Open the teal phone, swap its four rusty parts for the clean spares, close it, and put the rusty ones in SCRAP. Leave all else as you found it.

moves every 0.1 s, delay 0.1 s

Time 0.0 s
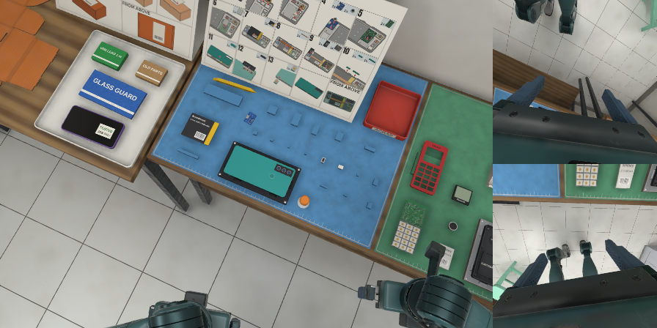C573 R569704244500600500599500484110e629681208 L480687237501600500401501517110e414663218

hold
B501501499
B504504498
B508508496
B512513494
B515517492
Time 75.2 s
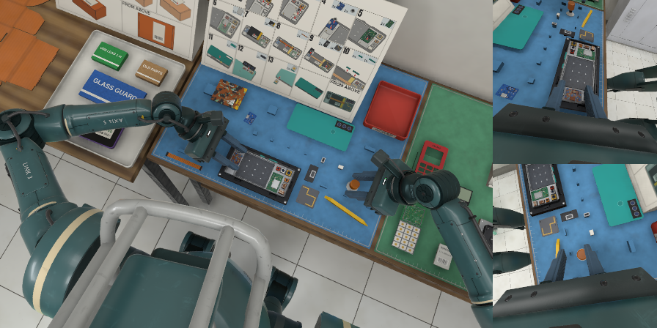C573 R559724304450583526546500589030e609681220 L496731323570564468459500409036e385688324

R487501481505509509500
R489502483506508509500
R492505487505506507500
R494508490503504505500
R497510495
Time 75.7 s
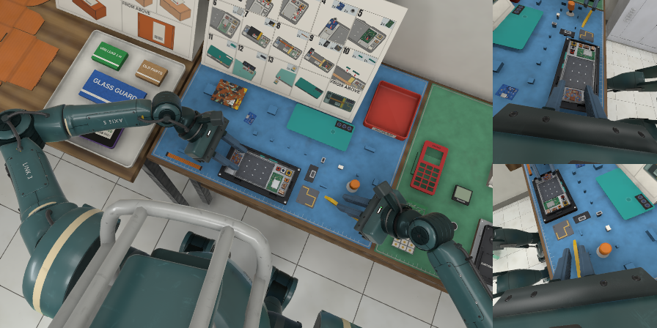C573 R553725295443572541558500581015e608678203 L496731323570564468459500409036e385688324

R499510498
R500507500 L500500500
hold
hold
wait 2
R500505502500501500500
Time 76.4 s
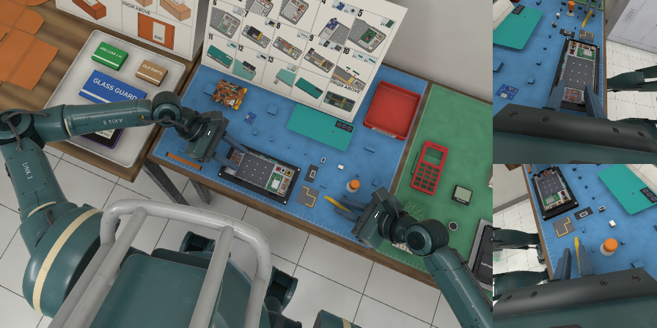C573 R553729295443571542559500581015e608678201 L496731323570564468459500409036e385688324

R500510503
R500510504500501500500
R500507503
R500504501
hold
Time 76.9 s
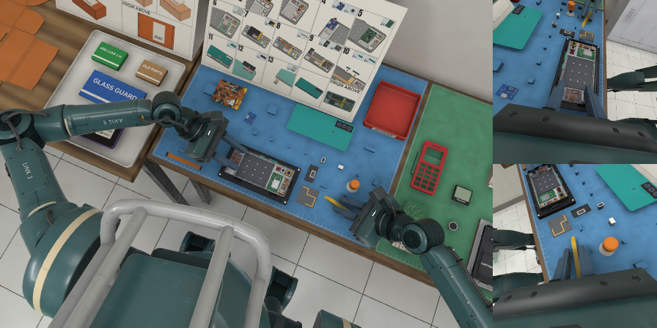C573 R553733296443571542560500580015e608680203 L496731323570564468459500409036e385688324

hold
R500501500500501500485
hold
hold
hold
hold
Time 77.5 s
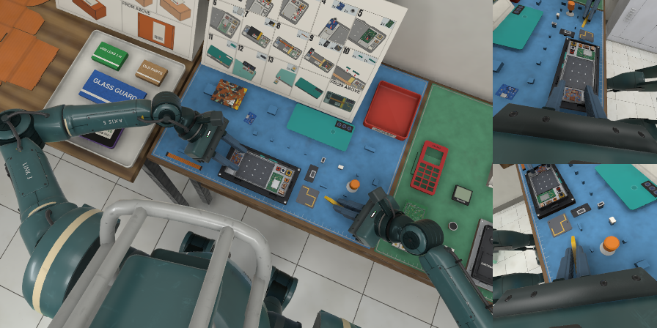C573 R553733296444571543561500579007e608680202 L496731323570564468459500409036e385688324

hold
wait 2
R501495501
R500484502
R493478504499499499500
R483482508498497497500
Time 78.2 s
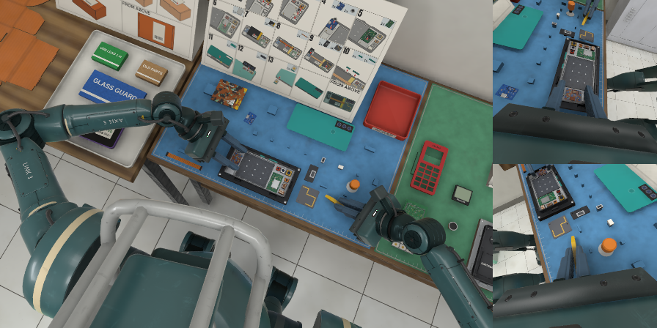C573 R553730296444571543561500579007e608679202 L496731323570564468459500409036e385688324

R472488514496496495500e503507535
R463493519495495493500
R457495521494495491500
R454497521494495491500
R454497521495494491500
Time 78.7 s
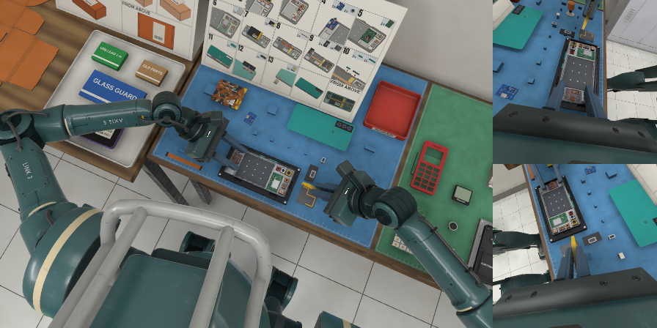C573 R536723304449580532554500584007e608684225 L496731323570564468459500409036e385688324

R455496521495494491500e476498568
R456496521495495491500e471493565
R458497519496495492500e467492557
R463498516496495493500
R471498513497496494500
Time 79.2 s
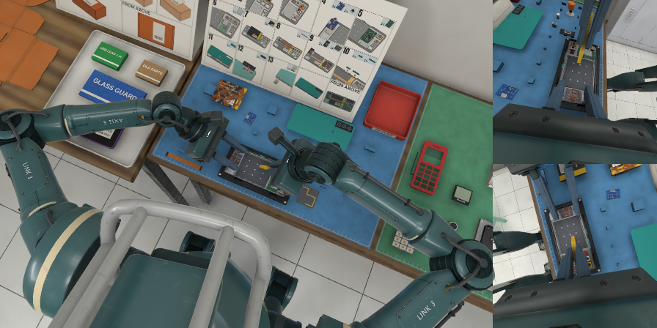C573 R512722315462590519545500589007e593683261 L496731323570564468459500409036e385688324

R480502509498497496500
R491506504
R497507501
R500505500
R500502500
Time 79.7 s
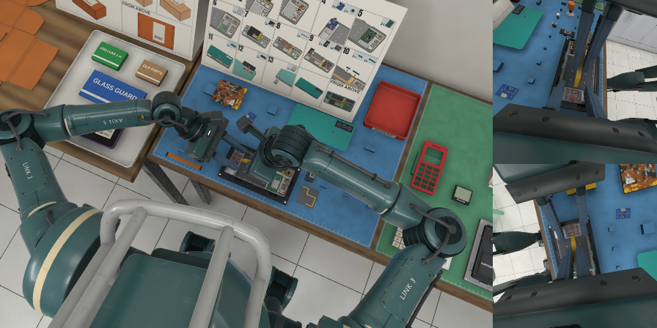C573 R503724319467593514541500591007e584682271 L496731323570564468459500409036e385688324

hold
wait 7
R500504500500500499500
R501507500 L499500501
R500507500
R500505501
